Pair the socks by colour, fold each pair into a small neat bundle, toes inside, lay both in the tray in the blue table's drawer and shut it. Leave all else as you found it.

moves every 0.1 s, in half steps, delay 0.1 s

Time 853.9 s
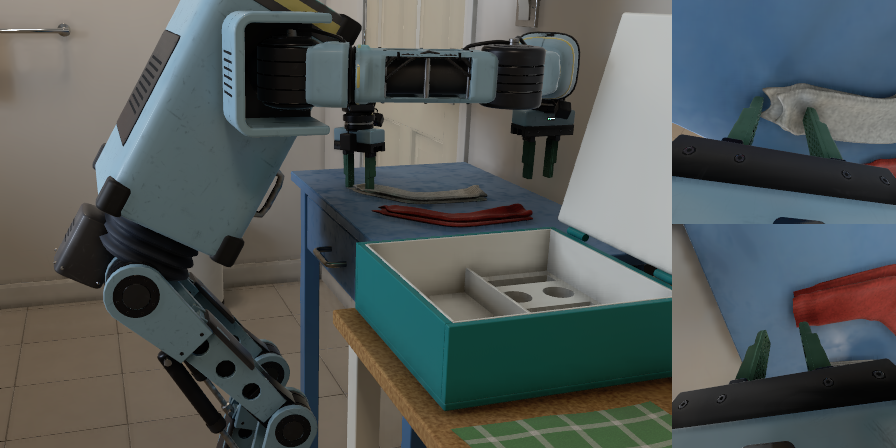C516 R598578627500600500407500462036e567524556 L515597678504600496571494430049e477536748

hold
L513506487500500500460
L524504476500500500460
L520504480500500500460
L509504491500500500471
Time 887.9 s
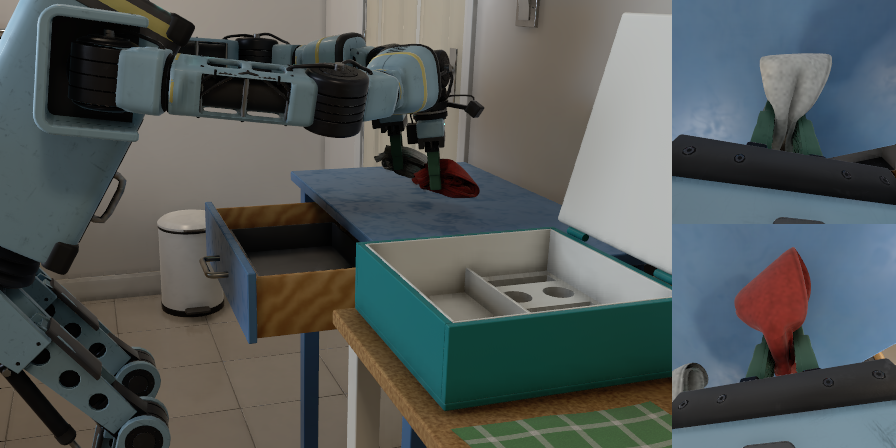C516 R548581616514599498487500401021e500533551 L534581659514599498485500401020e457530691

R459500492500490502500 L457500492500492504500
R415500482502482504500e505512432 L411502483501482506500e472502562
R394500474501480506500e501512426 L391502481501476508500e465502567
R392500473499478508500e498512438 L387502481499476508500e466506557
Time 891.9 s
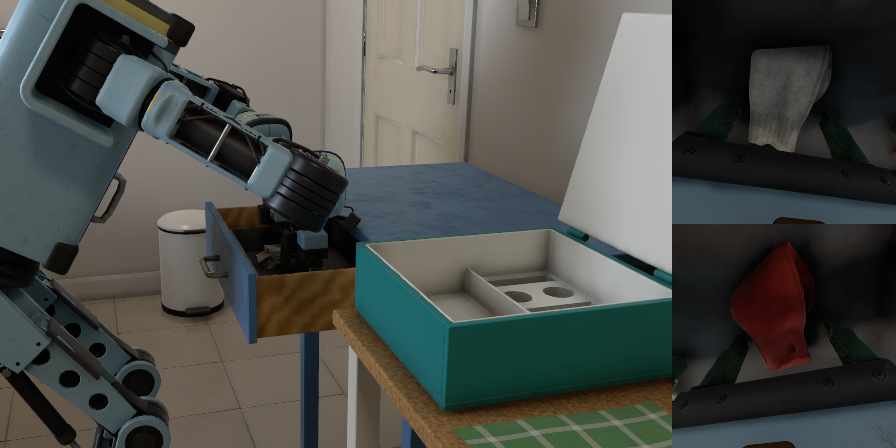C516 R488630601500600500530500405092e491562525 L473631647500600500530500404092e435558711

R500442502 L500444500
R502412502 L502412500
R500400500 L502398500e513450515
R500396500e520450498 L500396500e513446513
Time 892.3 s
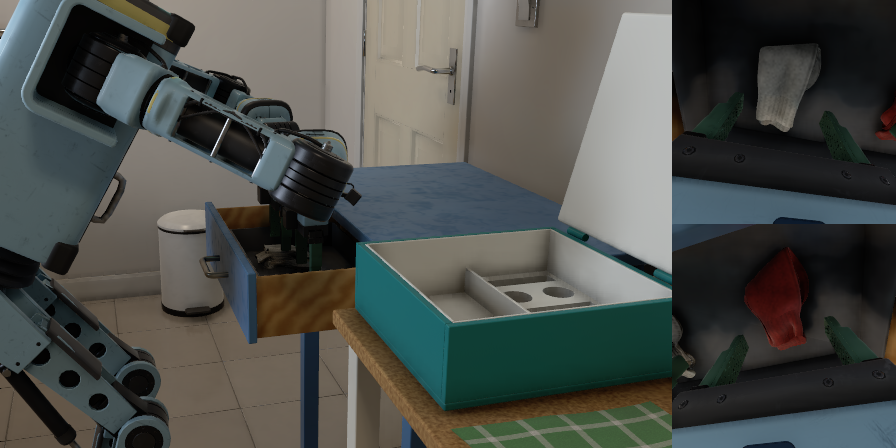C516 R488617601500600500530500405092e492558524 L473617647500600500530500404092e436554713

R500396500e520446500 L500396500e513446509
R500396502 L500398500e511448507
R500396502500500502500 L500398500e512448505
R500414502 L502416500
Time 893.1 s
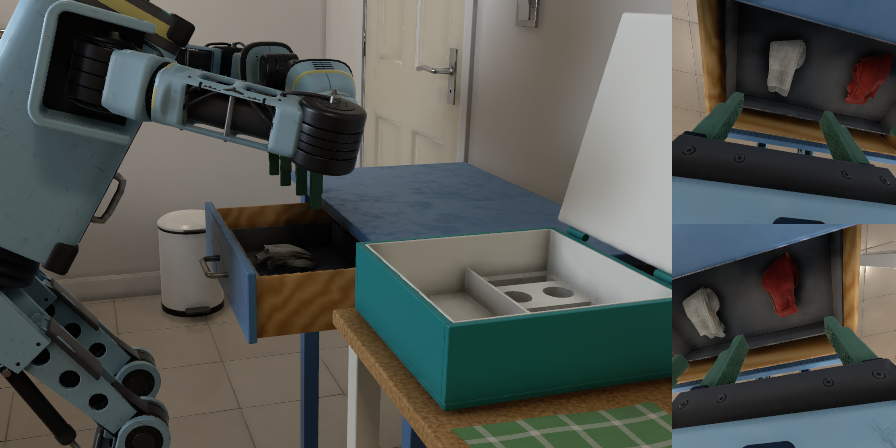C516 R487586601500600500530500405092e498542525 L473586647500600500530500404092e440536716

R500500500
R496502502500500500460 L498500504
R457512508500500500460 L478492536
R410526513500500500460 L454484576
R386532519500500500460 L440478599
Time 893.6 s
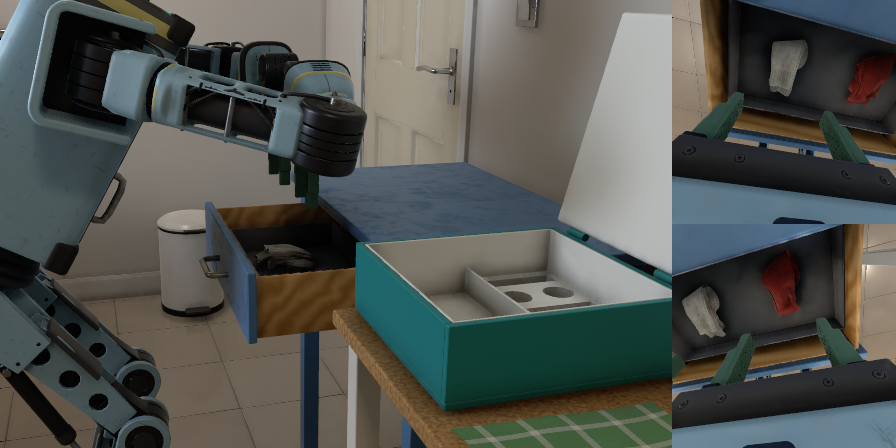C516 R484587601500600500530500405068e498543526 L471585650500600500529500404092e437536719

R381532521500500500460e496530558 L438476600
R384532519502500500461e499510568 L440478599
R384532519e496514578 L442478597
R384532519e485534587 L440478597500498502500
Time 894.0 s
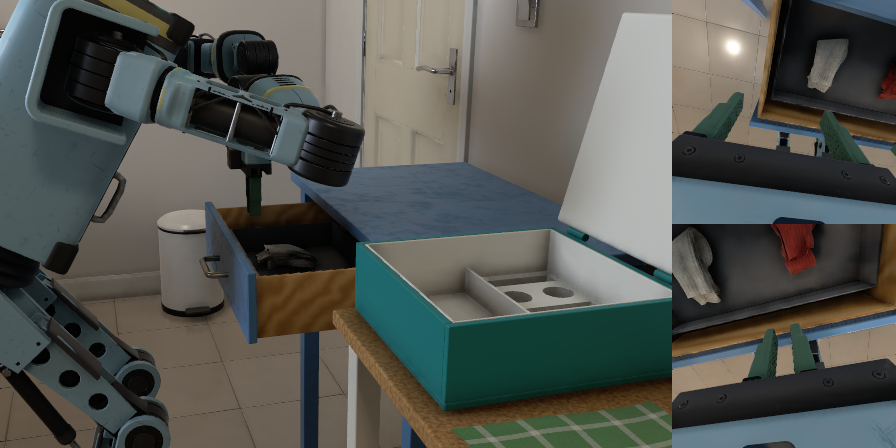C516 R459594605500600500530500405010e498549538 L458581671501600500529500404092e415532735

R384532519e477532594 L442476599
R398538516e477518588 L442476599
R416548512e473524568 L443478593
R447564507e475538534 L462486561
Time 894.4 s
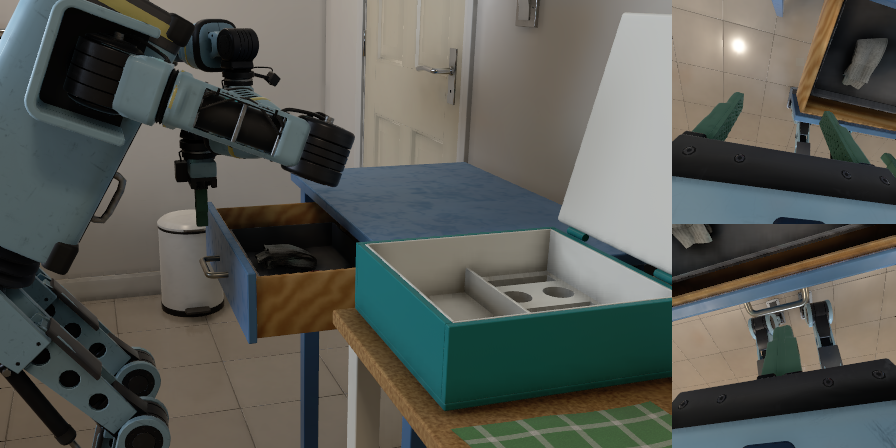C516 R435602608501600500530500405000e493554558 L445576692500600500530500405092e387527743

R476574504e482540502
R496582500e485538486 L502500502502500500500
R506582501e488532481
R518562504502500496500e494520481
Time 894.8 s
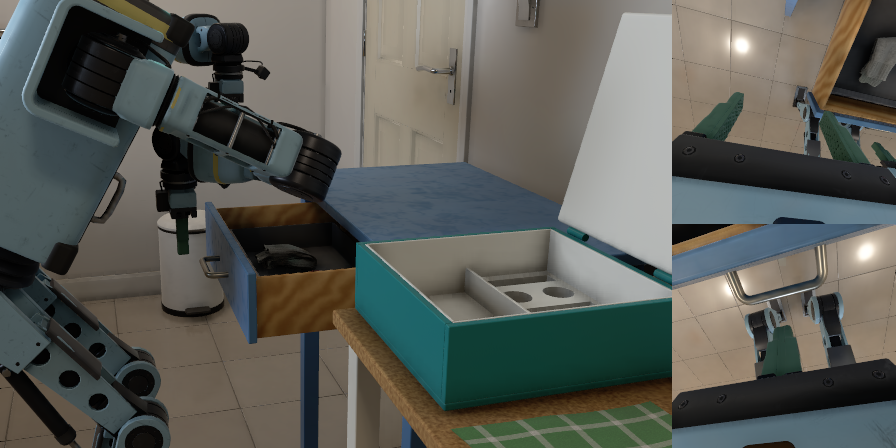C516 R428617609500600500530500405000e489562561 L440574700500600500530500405092e377526743

R533538509503500492500e496514480
R555520515503500488500e504502482
R572508521506500482500e513484489
R592504527507500475500e517472494
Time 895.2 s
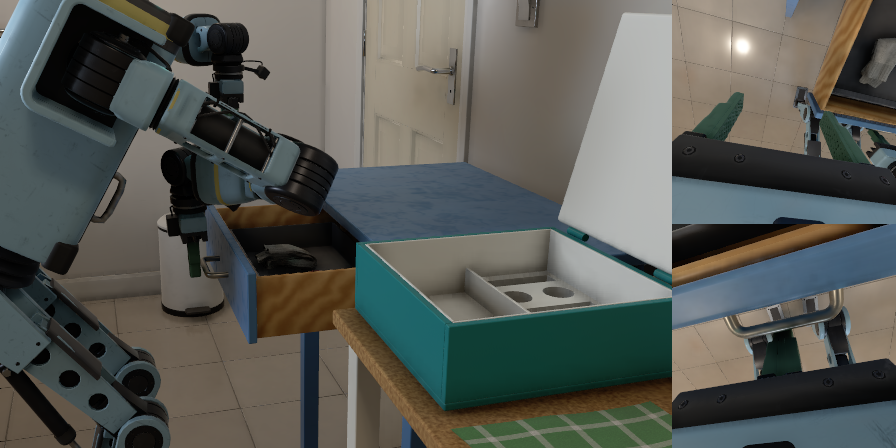C516 R435627611505600501530500405000e488566558 L440574700500600500530500405092e377526743

R600504528507500473500e517470494
R602502530509500473500e517472494
R600502530509500475500e515474493
R600500530506502478500e513474493
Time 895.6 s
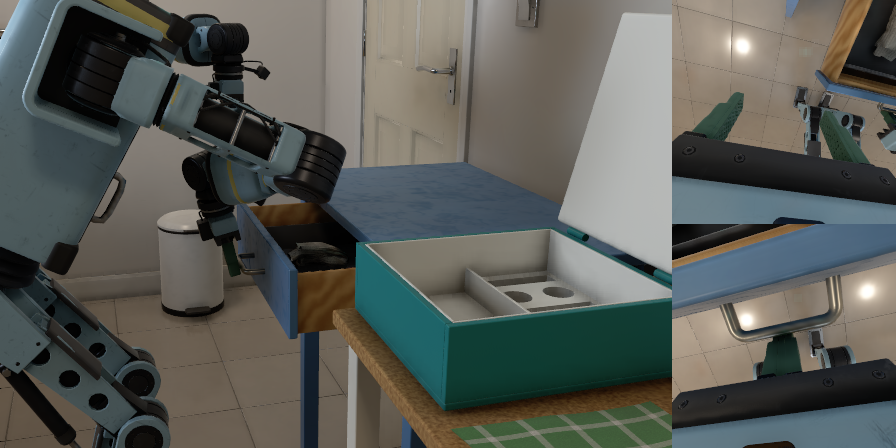C516 R454628617523597507531500405000e491560556 L440574700500600500530500405092e377526743

R600500528504502482500e513474493
R598500528503500488500e513476491
R594500525503500490500e511478491
R584500522503500492500e509482495
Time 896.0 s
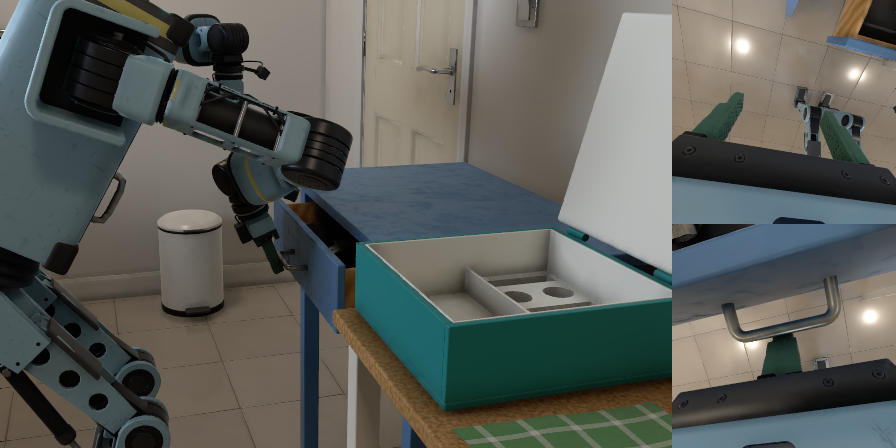C516 R475628624535593511530500405000e494555555 L440574700500600500530500405092e377526743

R572500521503500494500e506486499
R557500516500500496500
R543498512500500496500
R523498508
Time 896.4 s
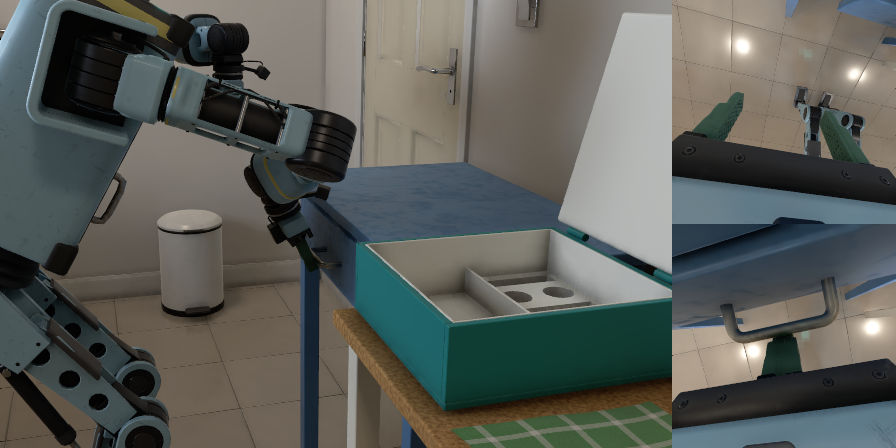C516 R491628628539591512530500405000e495552554 L440574700500600500530500405092e377526743

hold
hold
hold
hold
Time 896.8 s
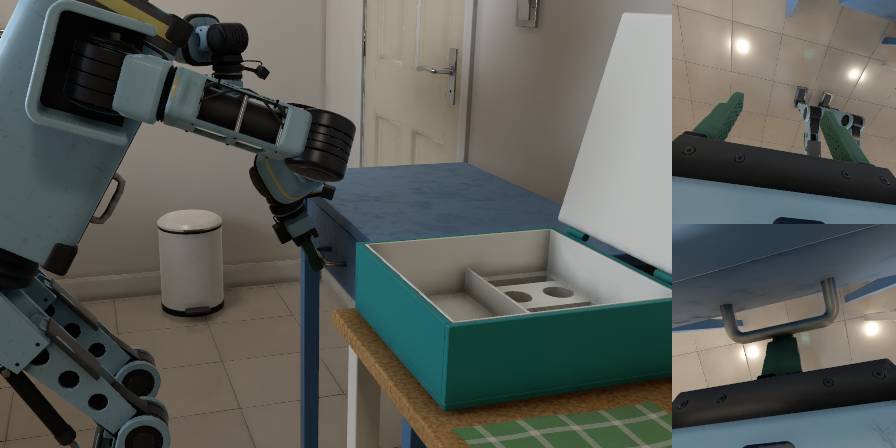C516 R492628629539591512531500405000e495552554 L440574700500600500530500405092e377526743

hold
L504502502
hold
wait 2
R482486496500502502540
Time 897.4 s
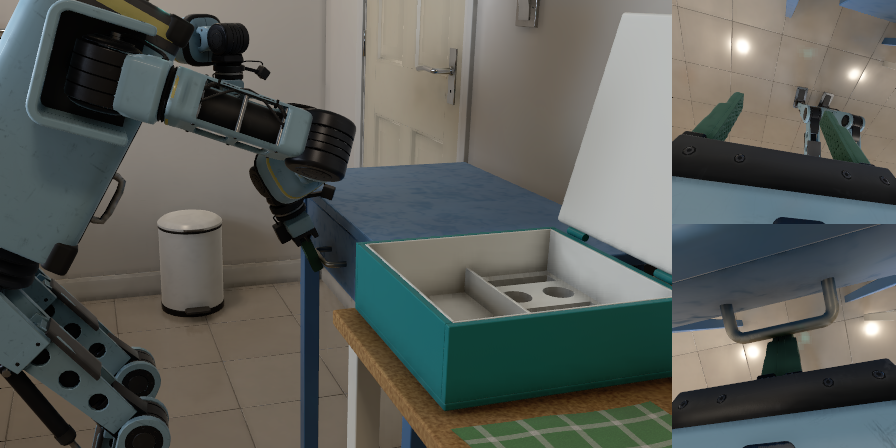C516 R492628629539591512531500405000e495552554 L440574700500600500530500405092e377526743

R451474487499502506540e502492496
R428468481499500510540e502490496
R428464479497500510540e504490498 L500500500
R437454482497500512540e506486499
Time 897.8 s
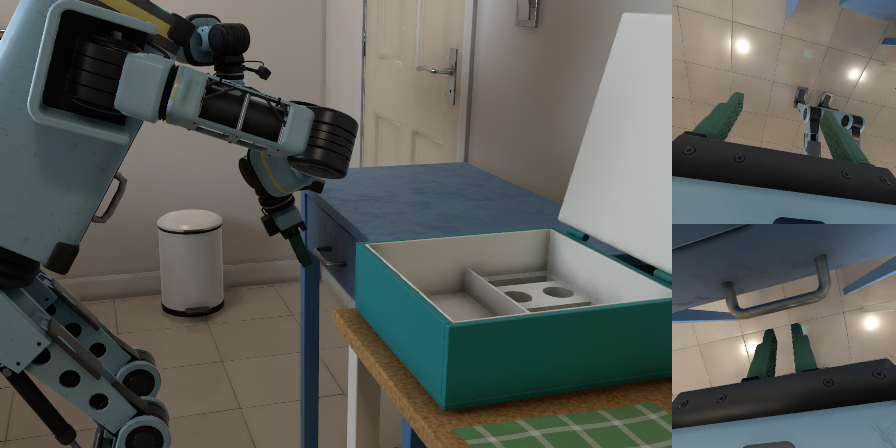C516 R486625627537592512530500405019e496550554 L440574700500600500530500405092e377525743

R445440485495500514540e508478499
R455426486494500516540e510466499
R459416488494500518540
R463410490494500518500
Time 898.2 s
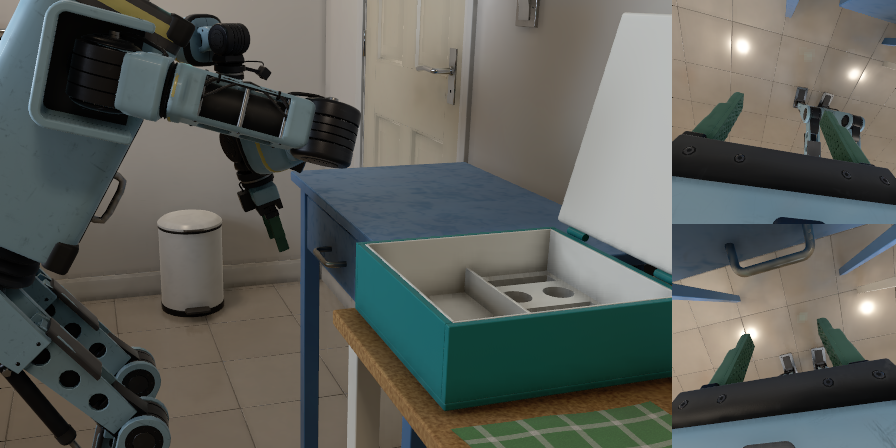C516 R472611623527596509530500405084e497545554 L440574700500600500530500405092e377526743

R467414491494498516500
R478446494497498510500
hold
hold
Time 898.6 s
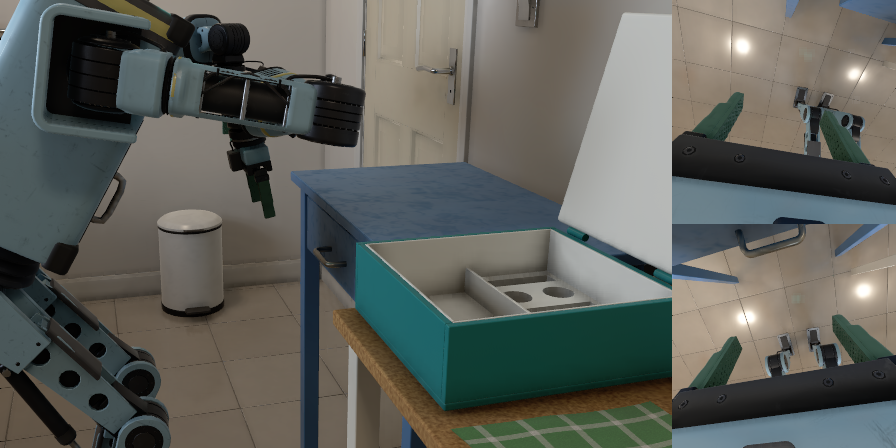C516 R465595620517598506531500405110e499539553 L440574700500600500530500405092e377526743

hold
hold
hold
hold
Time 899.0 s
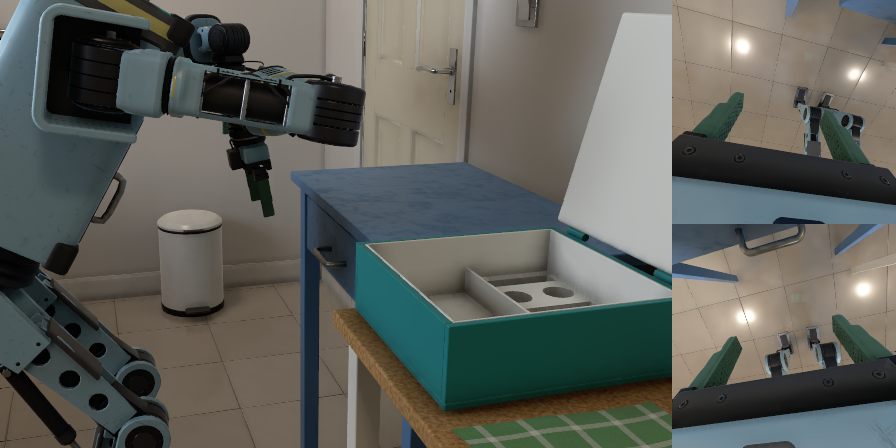C516 R465595620517598505531500405110e499539553 L440574700500600500530500405092e377526743

hold
hold
hold
hold
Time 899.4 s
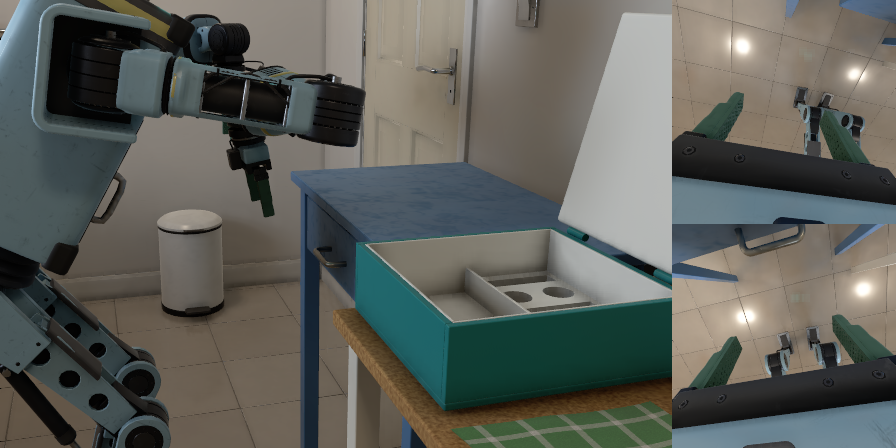C516 R465595620517598505531500405110e499539553 L440574700500600500530500405092e377526743

done
